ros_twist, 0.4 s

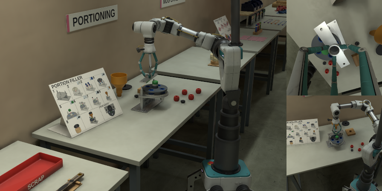R 522 -22 204, 0 0 -100, 7 -100 0, 37, tips 0 -25 199, 23 13 199, -20 12 199. Base. Camera 655 2280 900, -4 -94 -34, -100 4 0

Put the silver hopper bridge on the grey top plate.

twist: {linear: {x: 0.002, y: 0.000, z: -0.021}, angular: {x: -0.01, y: 0.00, z: -0.05}}
gripper: {position: 0.022}
thumb: {thumb_x: 0.000, thumb_y: 0.000, thumb_z: 0.000}
index: {index_x: 0.000, index_y: 0.000, index_z: 0.000}
middle: {middle_x: -0.001, middle_y: 0.004, middle_z: 0.000}
cmd_vel: {linear: {x: 0.000, y: 0.000}, angular: {z: 0.000}}
